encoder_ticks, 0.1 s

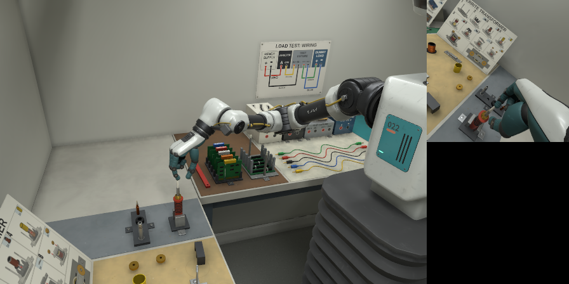R joints 1 58 122 49 -64 25, 462 -361 183, 12 11 -99, 99 9 13, 9, tips 15 29 124, 15 62 124, 7 43 74, -10 40 66, -22 39 59. Torso joints 420. Base. Camera 679 419 705, -33 -83 -45, -93 36 3
2058,2703,3433,2609,1318,2333,9,15,29,124,15,62,124,7,43,74,-10,40,66,-22,39,59,420,0,0,2048

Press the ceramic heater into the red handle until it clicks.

2108,2680,3407,2633,1263,2301,11,15,31,124,15,65,125,6,44,74,-10,40,66,-21,39,60,420,0,0,2048
